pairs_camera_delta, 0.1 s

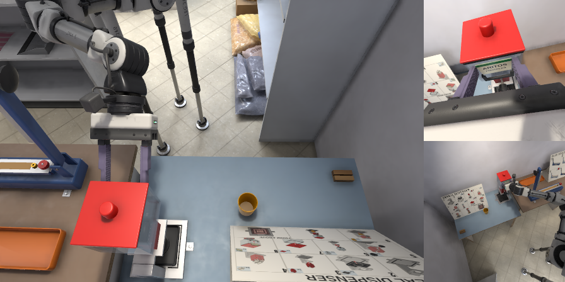R -163 70 467, -2 100 3, -100 -2 6, 63. Base. Camera 1525, -5 -51 -86

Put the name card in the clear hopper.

position x=+1 y=+8 z=+13 rotation rx=-0.1 ry=+0.0 rz=+0.0 grip=-5 | base forward=+0 left=+0 turn_left=+0.0
